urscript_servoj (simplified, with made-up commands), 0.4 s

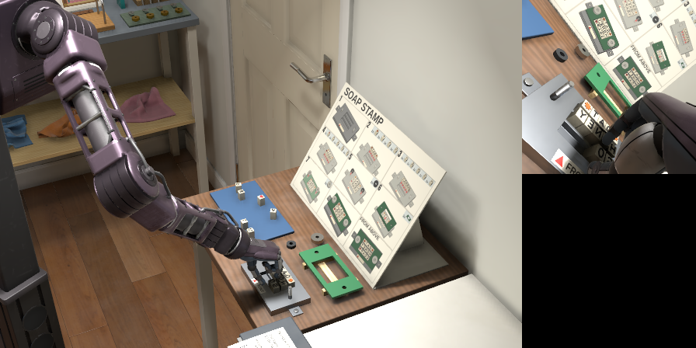R joints -38 53 -8 89 -26 -30 92, 247 -486 40, 4 -23 -97, 89 -43 14, 11, tips 13 22 105, 13 55 104, 6 36 58, -9 34 52, -18 34 47. Torso joints 914. Base. Camera -658 -1270 1140, 61 54 -57, 65 -76 -3
servoj([-0.6677, 0.9295, -0.1317, 1.5505, -0.4614, -0.5266, 1.6089])
rq_move(219)
set_thumb([0.013, 0.022, 0.105])
set_index([0.013, 0.055, 0.104])
set_middle([0.006, 0.036, 0.058])
set_ring([-0.009, 0.034, 0.052])
set_little([-0.018, 0.034, 0.047])
set_torso([0.914])
set_base([0.000, 0.000, 0.0000])

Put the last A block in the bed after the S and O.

servoj([-0.7118, 1.0764, -0.1437, 1.7058, -0.3250, -0.5775, 1.5542])
rq_move(217)
set_index([0.012, 0.057, 0.106])
set_middle([0.005, 0.036, 0.063])
set_ring([-0.009, 0.034, 0.054])
set_little([-0.018, 0.033, 0.050])
set_base([0.000, 0.000, 0.0003])
